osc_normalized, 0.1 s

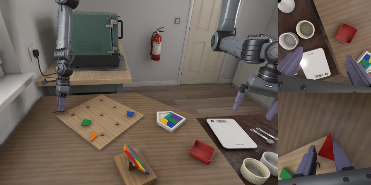R 243 -559 48, 43 -5 -90, -69 -66 -29, 37. L 418 278 240, 3 -6 -100, -31 -95 5, 94. Base. Camera 920 -83 555, -87 -7 -48, -10 99 4

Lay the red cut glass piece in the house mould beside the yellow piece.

[-0.019, 0.166, 0.034, -0.014, 0.014, 0.073, 0.29, 0.000, 0.000, 0.000, 0.000, 0.000, 0.000, -1.00, 0.000, 0.000, 0.000]
